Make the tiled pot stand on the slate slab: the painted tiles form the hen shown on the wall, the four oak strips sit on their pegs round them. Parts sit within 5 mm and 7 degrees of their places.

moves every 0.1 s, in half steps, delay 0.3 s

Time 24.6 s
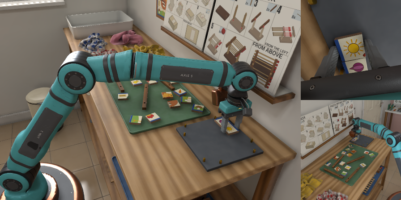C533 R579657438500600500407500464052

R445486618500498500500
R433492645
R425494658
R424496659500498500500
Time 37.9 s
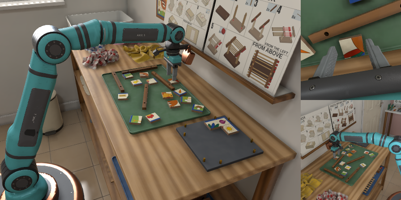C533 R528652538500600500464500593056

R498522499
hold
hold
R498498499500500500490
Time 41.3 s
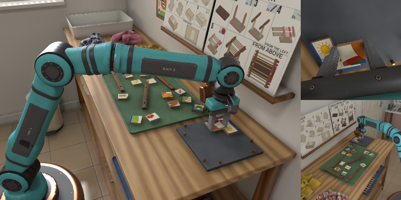C533 R564650431500600501406500466048

hold
hold
hold
hold
R497496503
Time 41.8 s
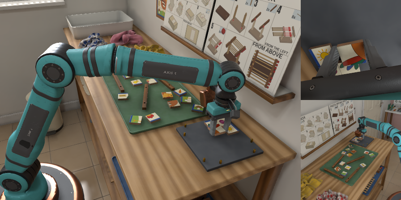C533 R565652429500600500407500464048

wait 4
R496508500
R496520500
R497526501
R497522503
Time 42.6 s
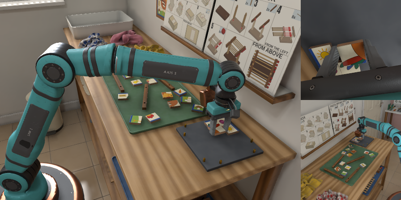C533 R565652429500600500407500464048

R497512503
R497506503
hold
R497500501500502500504
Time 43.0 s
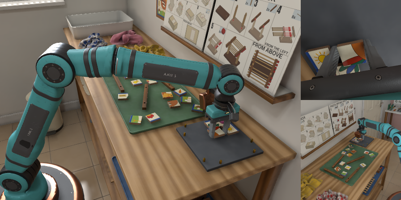C533 R565656429500600500407500464048

hold
R497496501501500498500
R495492507504500491500
R493490512507500481500
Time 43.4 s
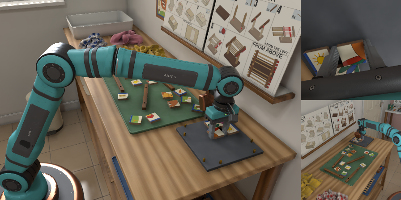C533 R565657429500600500407500464052

R491486518510500474500
R492484521511500472500
R502488518508500479500
R511492515
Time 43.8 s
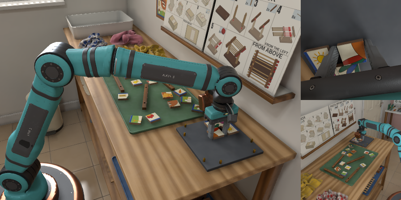C533 R564657430503600501407504464052

R519496512
R520498510
R512498507
R507498505
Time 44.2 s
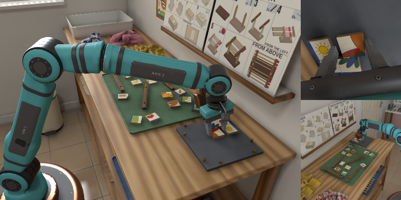C533 R564655433516599506408517465052

hold
hold
hold
R496478499
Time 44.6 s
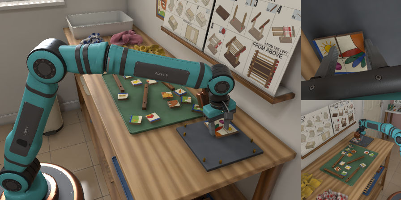C533 R567656434516599506408517465052

R492460499500502500500
R477442504498510506500
R456436513496522511504
R419444530496548518500
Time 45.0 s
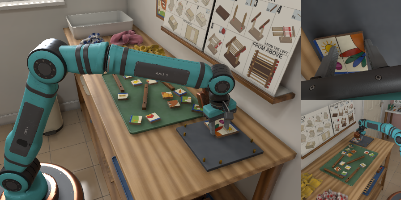C533 R567654434516599506408517465052

R382456543497572520500
R352472556499590520500
R341484560501596520500
R340494562502598514500
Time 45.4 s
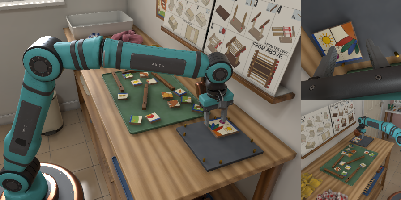C533 R560646437510599502403511479056

R342498561503600510500
R342502561501600504500
R346510561501598502500
R363522555500588500500
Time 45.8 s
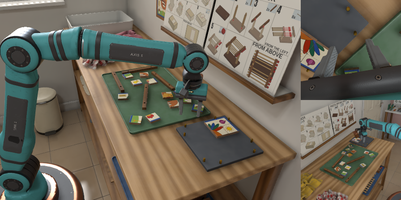C533 R536644446501600500405501530056

R384532546500574500500
R416538535500554500500
R442538522502536501500
R469528513
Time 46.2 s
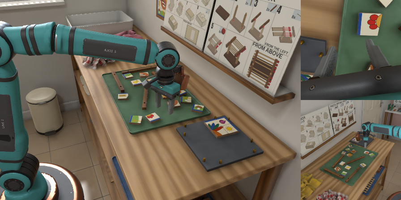C533 R512646455500600499433500574056

R484514506
hold
hold
hold
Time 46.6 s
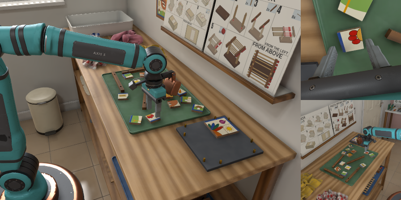C533 R504652459500600500449500586056

R497514498
R497530498
R498538499
R498534499
R497520501
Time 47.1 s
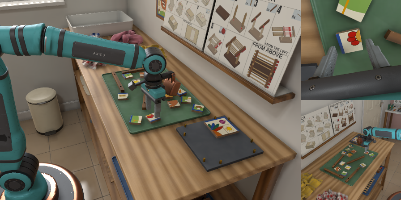C533 R503653459500600500449500586056

R497510501499502497500
hold
R497500501500502500490
R497498501500500500500
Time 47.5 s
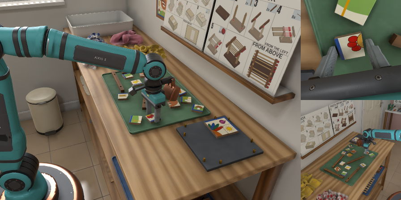C533 R503658459499600500449500586056

hold
hold
R498494499
R498472499
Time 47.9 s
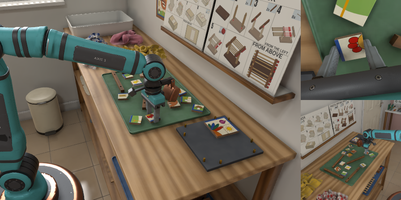C533 R503659459500600500450500587048

R501448498500498500500
R513430494500492500500
R536426486500480500500
R577434469500460500500
R617446453500440500500
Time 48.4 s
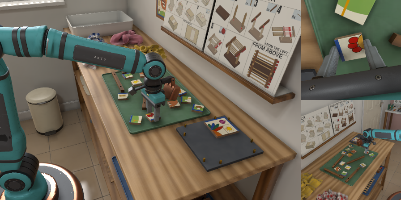C533 R503656459500600500450500586048

R646464439500426500500
R659482433500418500500
R661492435500416500500
R662498435499416498500
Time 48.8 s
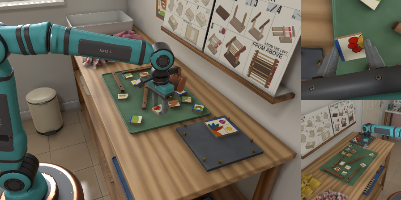C533 R513646455500600500435500576048

R661510434499416498500
R661524434499416498500
R662538433499416498500
R657542436500418500500
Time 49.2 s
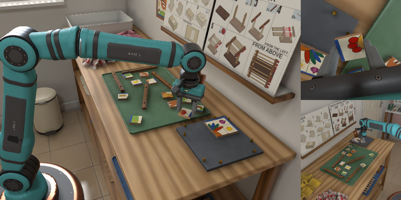C533 R539644445499600500409499540048

R640530442500426498500
R616516451500438498500
R584508464498456498500
R555506476498470500500
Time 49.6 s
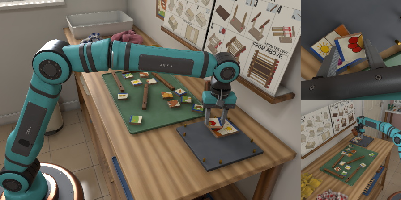C533 R565649434500600500400500495048

R529506488498484499500
R512502496
hold
hold
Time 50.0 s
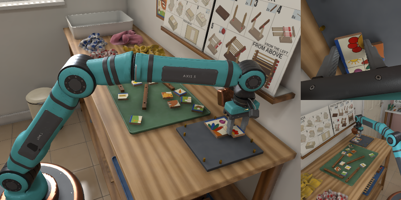C533 R582652427500600500406500465048

hold
R498508499
R499520497
R498526499
R497522503
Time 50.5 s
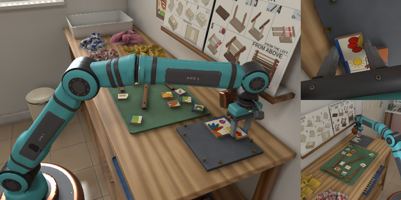C533 R583652427500600500407500464048

R496514505
hold
hold
R497498501500500500504
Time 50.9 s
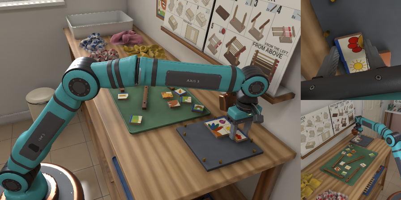C533 R583656427500600500407500464048

hold
hold
hold
R498480499
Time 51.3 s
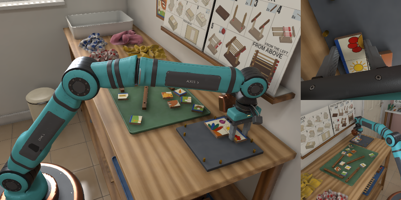C533 R583657427500600500407500464052

R495464502
R488456515500506500500
R478462534500516500500
R456476571500532500500
R437488605500548500500
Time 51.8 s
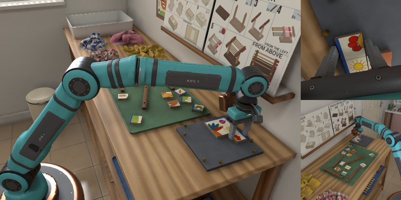C533 R583655427500600500407500464052

R422492631501560498500
R414494644500566498500
R414496645500566498500
R414498645502566500500
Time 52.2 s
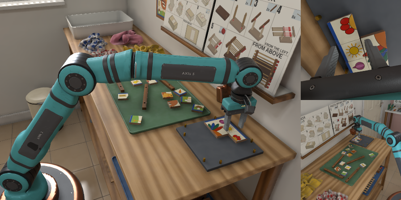C533 R578651436500600500403500477052

R413498645502566500500
R414496644502568500500
R413496644502568500500
R414496645500568500500
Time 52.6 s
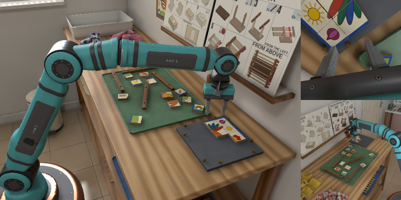C533 R565651459500600499401501513052

R415496646500566500500
R416498642501564502500
R423496626503558501500
R435496607503550500500
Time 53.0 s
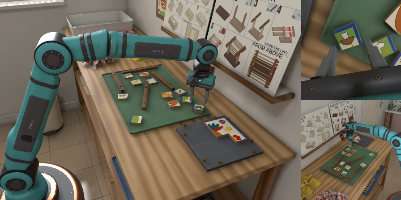C533 R552651482500600500412501548052

R452502577501536499500
R467506554500524500500
R482506529500514500500
hold
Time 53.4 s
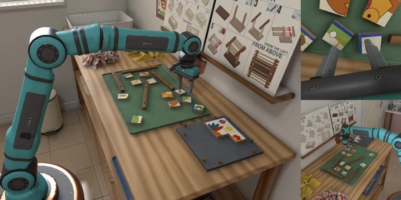C533 R540651502500600500433500574052

hold
hold
hold
R497514500
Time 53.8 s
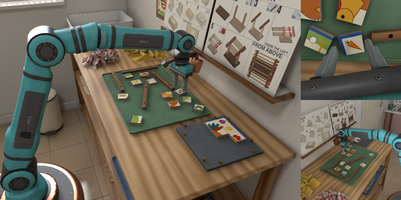C533 R536652509500600499441500581052

R497528500
R497538500
R497534500
R497520500
R497510500
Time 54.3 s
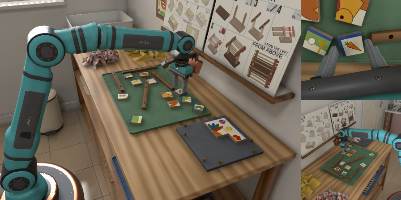C533 R536654509500600500442500581052

hold
R498500499500500500494
hold
hold
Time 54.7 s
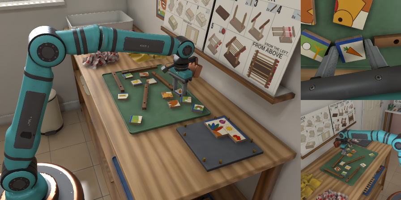C533 R536659509500600500442500581052

hold
R497492500
R497472500
R498450499501498498500
R503446485501494498500
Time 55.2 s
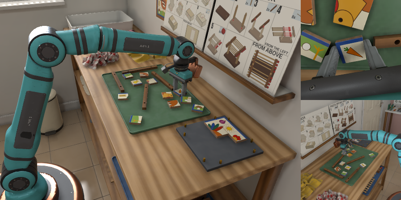C533 R536659509500600500442500581048

R516454465500486500500
R539474427500472500500
R557488393500458500500
R572494368500448500500
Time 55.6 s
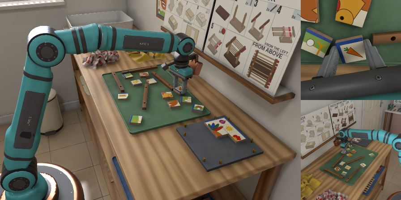C533 R536654509500600500441500581048

R577496356500442500500
R579498353499442499500
R579498351499440498500
R577496351499442498500
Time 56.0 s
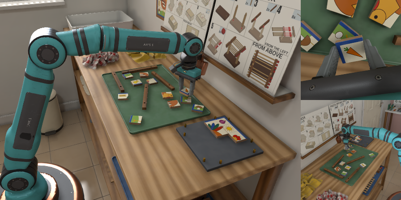C533 R544651495500600500427500568048

R578496352498442501500
R579496353498442501500
R579496353498440501500
R577496353499440498500
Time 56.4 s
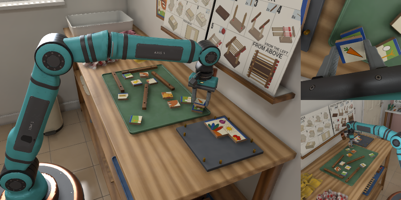C533 R556651472500600500409500541048

R577496352500442498500
R576496352500442498500
R576498355498442500500
R569498370498448500500
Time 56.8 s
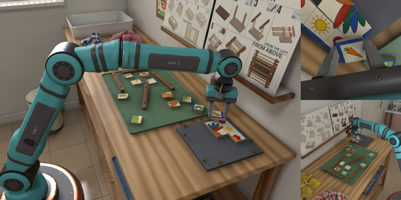C533 R571651445500600500400500505048

R556498393498456500500
R540502423498470500500
R526504447498480499500
R513506473
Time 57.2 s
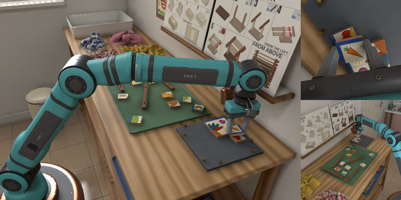C533 R582651425500600500402500478048

R505502487500494500500
hold
hold
hold
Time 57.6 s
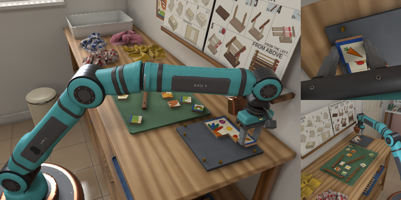C533 R588652415500600500407500464048

hold
R497508501
R497520501499502497500
R497526503
R496522505
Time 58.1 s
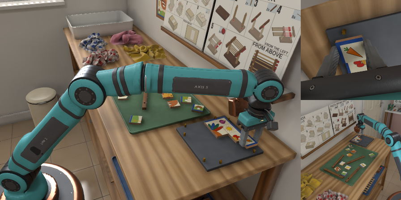C533 R588652414500600500407500463048

R496512505500500500500
R497506503
hold
R498498499500500500504
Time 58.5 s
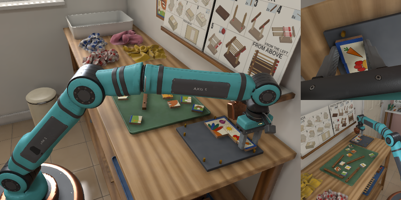C533 R588657415500600500407500464048

hold
hold
hold
R496480500
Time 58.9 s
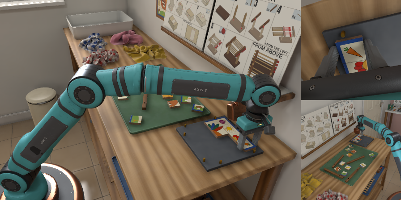C533 R588657415500600500407500464052

R495464502
R486456514
R472462534500502500504
R447474570500506500500
R422482603500508500500
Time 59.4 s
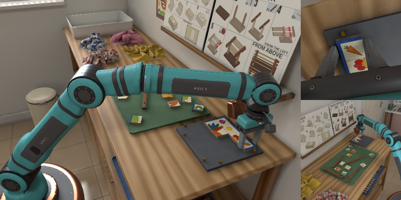C533 R588655415500600500407500464052

R403478626500510500500
R396466635500510500500
R393456636500510500500
R393454637502510501500
